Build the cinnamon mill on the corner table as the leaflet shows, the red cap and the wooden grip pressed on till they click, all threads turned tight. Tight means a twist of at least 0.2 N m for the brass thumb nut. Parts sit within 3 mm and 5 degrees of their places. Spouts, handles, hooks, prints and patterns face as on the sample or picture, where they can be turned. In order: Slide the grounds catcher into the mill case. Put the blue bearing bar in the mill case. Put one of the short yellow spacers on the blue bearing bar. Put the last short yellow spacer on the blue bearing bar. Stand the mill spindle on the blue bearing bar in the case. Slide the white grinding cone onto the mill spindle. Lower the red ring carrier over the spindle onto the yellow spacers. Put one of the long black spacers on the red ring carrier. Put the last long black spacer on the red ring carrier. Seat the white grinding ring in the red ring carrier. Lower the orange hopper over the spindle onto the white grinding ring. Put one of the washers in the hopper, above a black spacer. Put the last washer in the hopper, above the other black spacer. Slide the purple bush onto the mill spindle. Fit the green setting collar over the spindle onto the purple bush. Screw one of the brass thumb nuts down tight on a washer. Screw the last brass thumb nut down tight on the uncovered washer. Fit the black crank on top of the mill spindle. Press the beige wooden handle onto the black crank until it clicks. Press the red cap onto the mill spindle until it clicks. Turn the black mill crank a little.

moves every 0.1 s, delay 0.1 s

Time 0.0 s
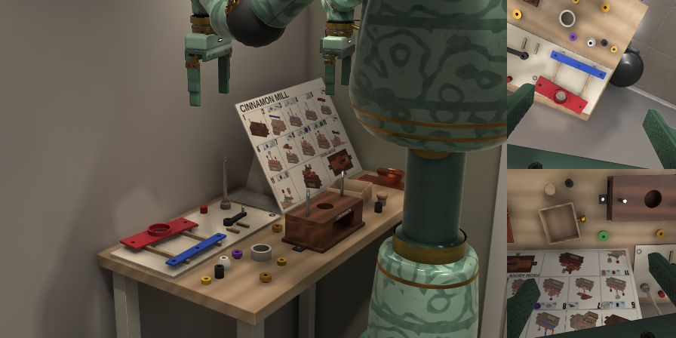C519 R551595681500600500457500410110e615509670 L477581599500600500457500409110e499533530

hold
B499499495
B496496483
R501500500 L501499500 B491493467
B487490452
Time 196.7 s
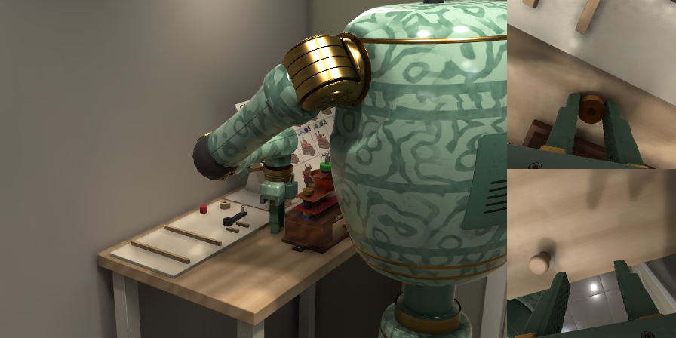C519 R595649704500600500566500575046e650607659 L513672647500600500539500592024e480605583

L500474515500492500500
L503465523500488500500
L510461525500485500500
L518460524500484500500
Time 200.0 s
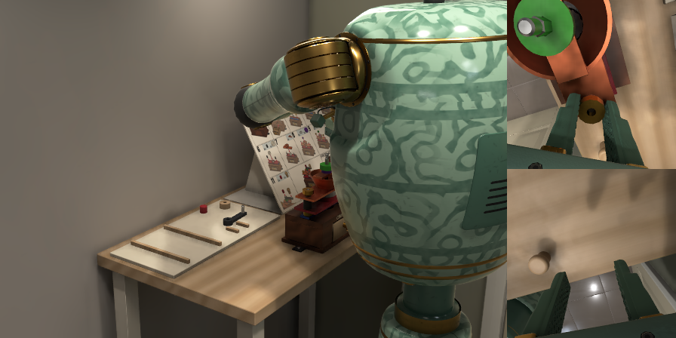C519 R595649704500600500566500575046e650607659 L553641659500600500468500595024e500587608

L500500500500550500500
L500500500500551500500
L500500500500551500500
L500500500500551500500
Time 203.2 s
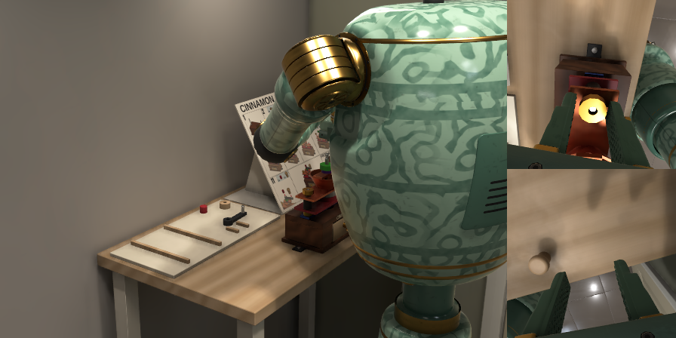C519 R595649704500600500566500575046e650607659 L552641658500600500579500438031e510603602

L500499500500446500500
L500499500500446500500
L500500499500446500500e498498501
L500500499500445500500
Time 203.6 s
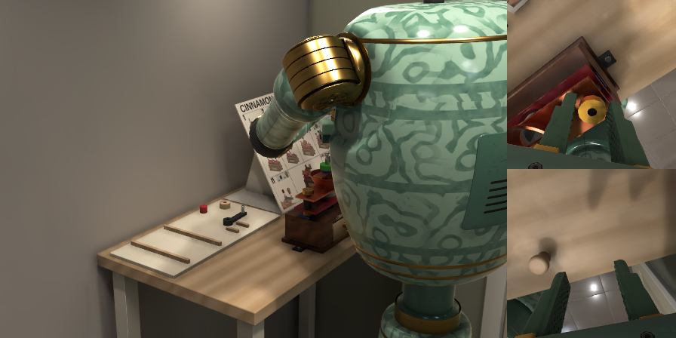C519 R595649704500600500566500575046e650607659 L552641658500600500596500527031e507601603

L500500499500445500500
L500499500500446500500
L500499500500446500500e498497502
L500499500500446500500
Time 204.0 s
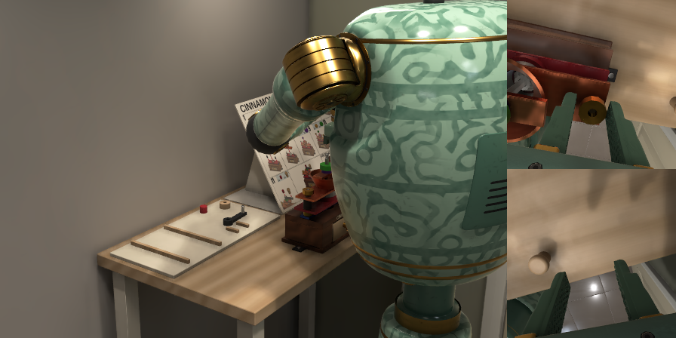C519 R595649704500600500566500575046e650607659 L552641659500600501553500585031e506599604

L501500499500446500500
L500500499500445500500
L500499500500445499500e497496501
L500499500500446499500
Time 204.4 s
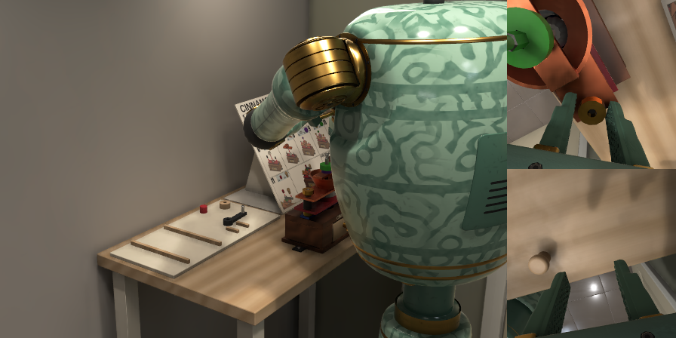C519 R595649704500600500566500575046e650607659 L552641658499600500472499596031e504597605

L500500499500446500500
L500500499500446500500e498495502
L500499500500446500500
L500499499499446500500
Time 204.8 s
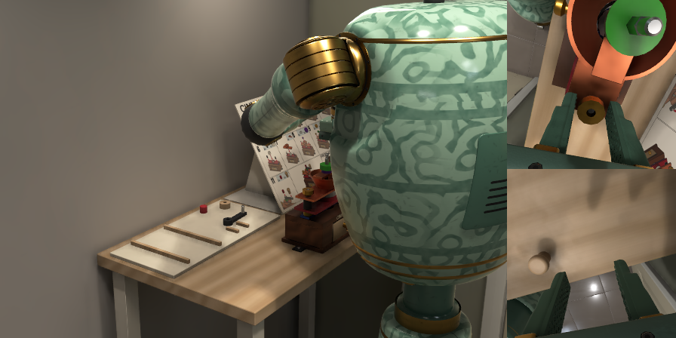C519 R595649704500600500566500575046e650607659 L553641658500600500410499544031e503595606

L500500499500445500500e497495502
L500499500500446500500
L500499499500446499500
L500499500500446500500
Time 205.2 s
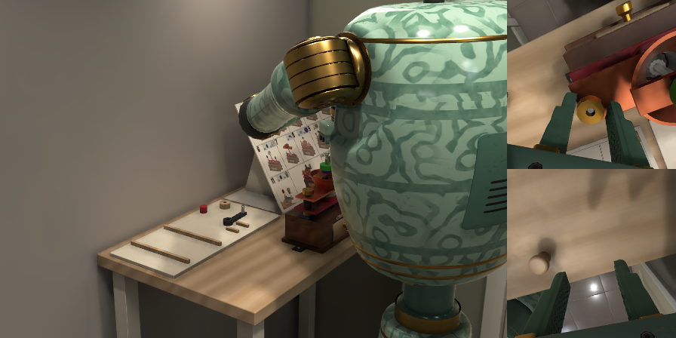C519 R595649704500600500566500575046e650607659 L552641658500600500407499463031e502592607

L500500500500446500500e498496502
L501500500500447500500
L500499499500460500500
L500499499500474500500
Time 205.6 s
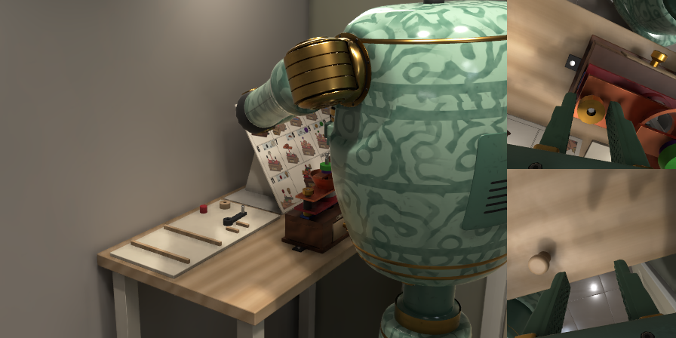C519 R595649704500600500566500575046e650607659 L553641659500600500462499408031e501590608

L501499499500481500500
L502499499500483500500e493473508
L504499498500484499500e492433519
L500499499500483499500e502417520
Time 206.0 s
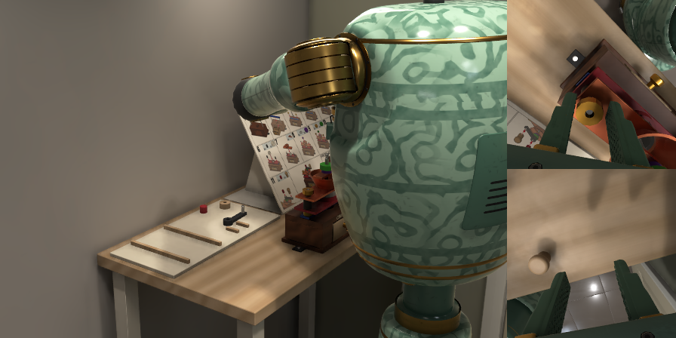C519 R595649704500600500566500575046e650607659 L554641658500600500491500400031e499584610

L495499502500487500500e506443510
Le504478503
hold
hold
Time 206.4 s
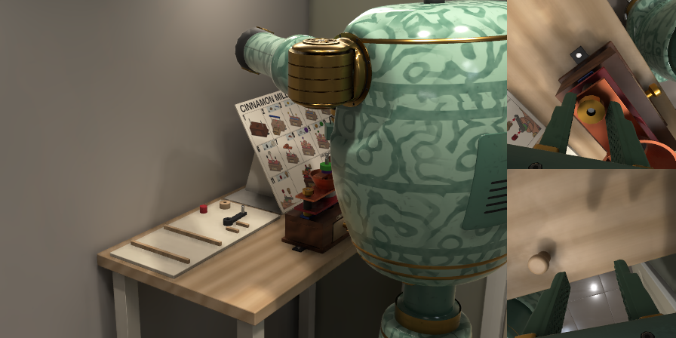C519 R595649704500600500566500575046e650607659 L552641659500600500505500400031e500560615

L501499499500500500469
hold
hold
L501499499500504500500
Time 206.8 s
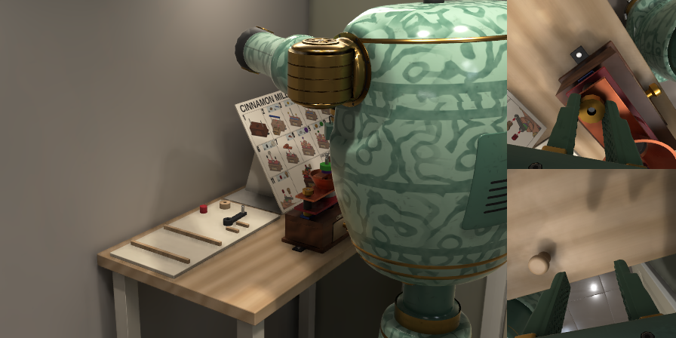C519 R595649704500600500566500575046e650607659 L552641659500600500505500400023e500560615

L501499499500524500500
L501499499500544500500
L501499499500553500500
L501499499500555500500
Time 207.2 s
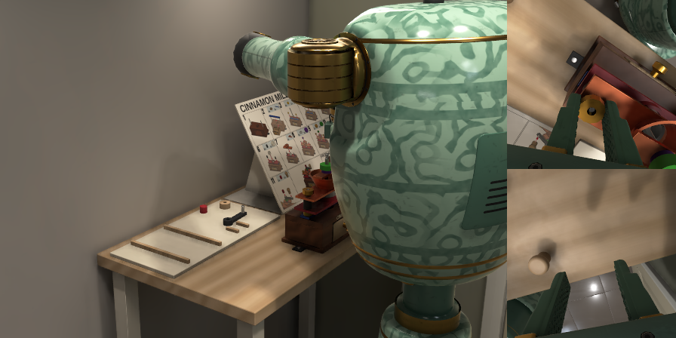C519 R595649704500600500566500575046e650607659 L552641659500600500461500408023e500562615

L501499499500555499500
L501499499500555499500
L500499499500555500500
L500499499500555500500
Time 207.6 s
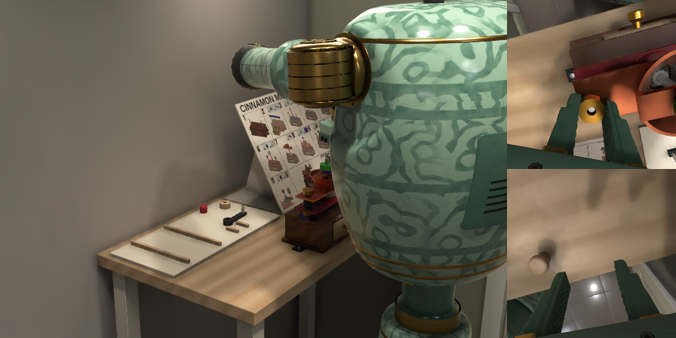C519 R595649704500600500566500575046e650607659 L553641659500600500406500467023e498568614

L500499499500555499500
L500499499500554499500
L500499499500554500500
L500499499500555500500
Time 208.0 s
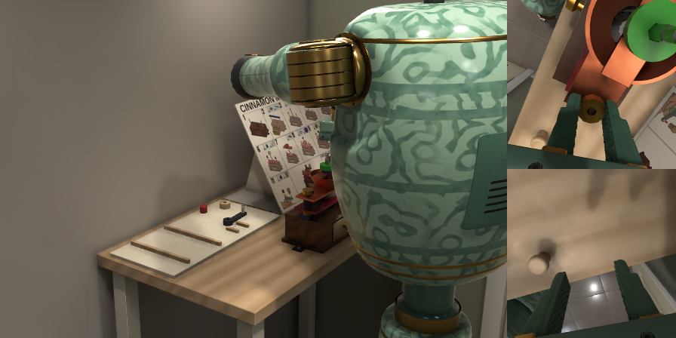C519 R595649704500600500566500575046e650607659 L553641659499600500412500548023e498573613

L500499499500555499500
L500499499500554499500
L500499499500554500500
L500499499500554500500
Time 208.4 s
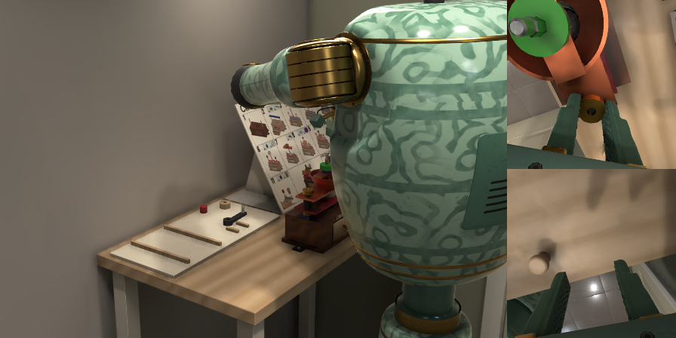C519 R595649704500600500566500575046e650607659 L553641659500600500477500597023e498578611

L499499499500554500500
L499499499500555500500
L499500499500555500500
L500500499500554500500
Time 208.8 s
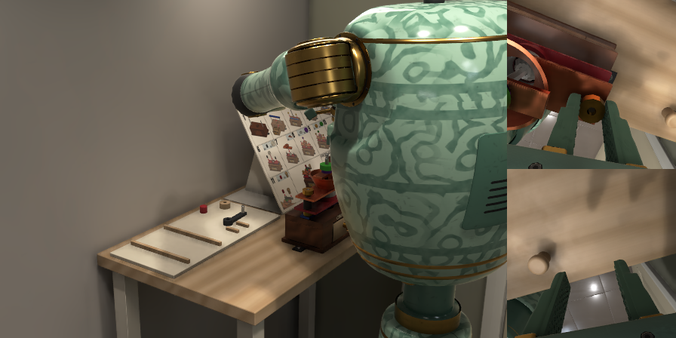C519 R595649704500600500566500575046e650607659 L553641659500600500558500582023e498582610

L500500499500554500500
L500500500500555500500
L500500500500554500500
L500500500500554500500
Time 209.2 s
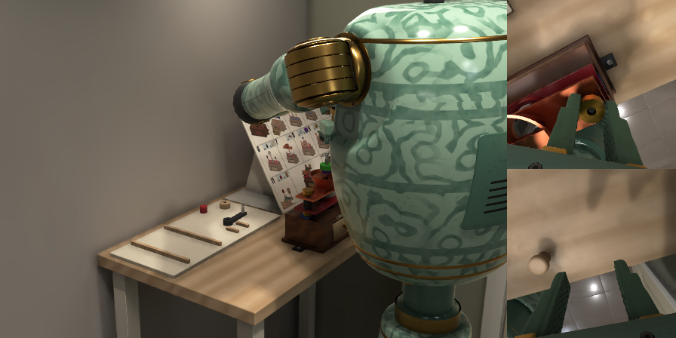C519 R595649704500600500566500575046e650607659 L553641658500600500599500512023e499585609

L500500500500554500500
L500500500500554499500
L500500499500555500500
L500500499500552500500
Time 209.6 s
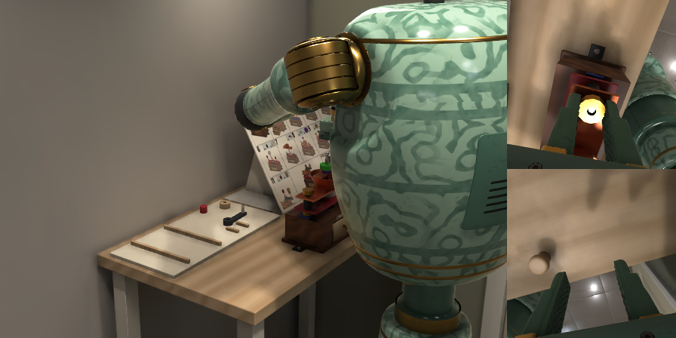C519 R595649704500600500566500575046e650607659 L553641659500600500568500427023e500589608

L500500499500535500500
L500500499500517500500
L500500499500510500500
L500500499500509500500
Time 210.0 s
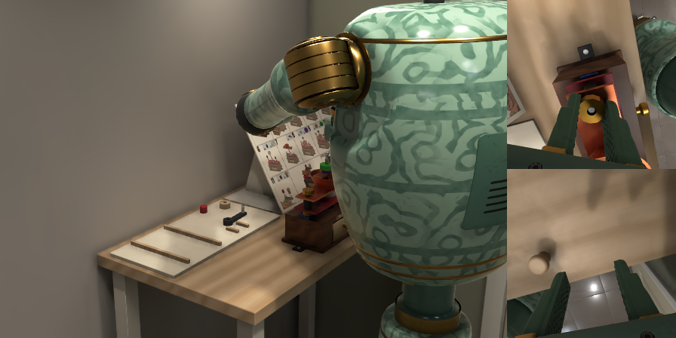C519 R595649704500600500566500575046e650607659 L553641659500600500538500408023e501590607

L500500499500509500500
L500500499500509500500
L500500499500509500500
L500500499500509500500
